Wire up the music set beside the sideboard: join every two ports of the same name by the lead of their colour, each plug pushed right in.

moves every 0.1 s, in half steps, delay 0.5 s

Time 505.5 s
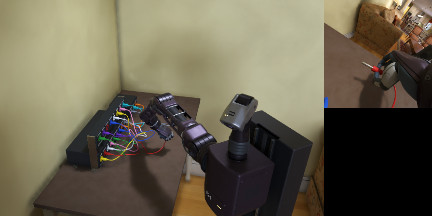C529 R508747606505598519597500476002t514529590i516549592m505538553r492536547l481535542e503663554

hold
hold
hold
hold
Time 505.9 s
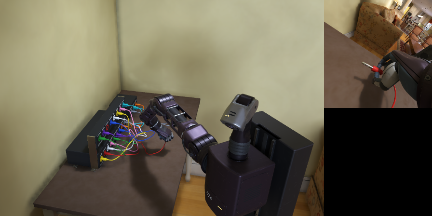C529 R508748606505598518597500476002t514529590i516549592m505538553r492536547l481535542e503663552

R499498493500498500500
R492494491501492501500
R480490491501484501500
R469484489501474504500
R460480486501464504500
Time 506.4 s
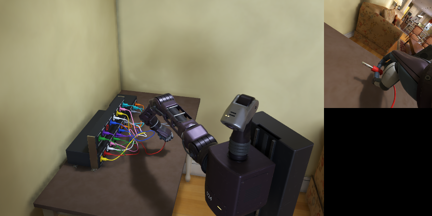C529 R508747606505598518597500476002t514529590i516549592m505538553r492536547l481535542e503662552

R459476484500460506500
R460476483500460506500
R465476481500460506500
R470474481500460506500
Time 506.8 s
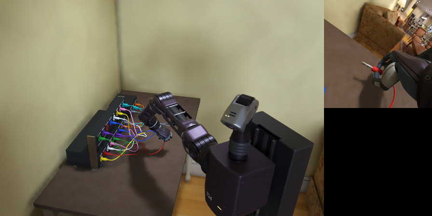C529 R505746605503598519599500483002t514529590i516549592m505538553r492536547l481535542e502660551

R475472480497460506500
R477472480497460506500
R480472480499460504500
R480472480499460504500
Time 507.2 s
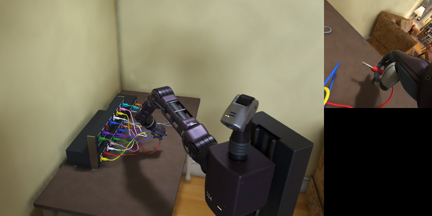C529 R497742603494598518599504510002t514529590i516549592m505538553r492536547l481535542e501652548

R477472480497460506500
R476472481497460506500t503514493i503485489
R472472483497460506500
R466472483496460504500
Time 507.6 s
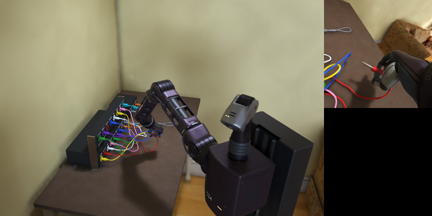C529 R492736600486598514593508536002t514529590i516549592m505538553r492536547l481535542e501642544

R459472484496460504500t502516492i504484488
R452476488497460503500t502517491i504483488
R443480488497460503500t502518491
R435482491496460504500i504482487
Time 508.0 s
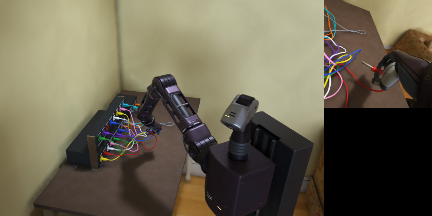C529 R487731596479597508579512560002t515528590i515548591m505538553r492536547l481535542e502634540

R425484493496460504500
R419488495496460504500
R412492497494462503500
R409496500496466501500
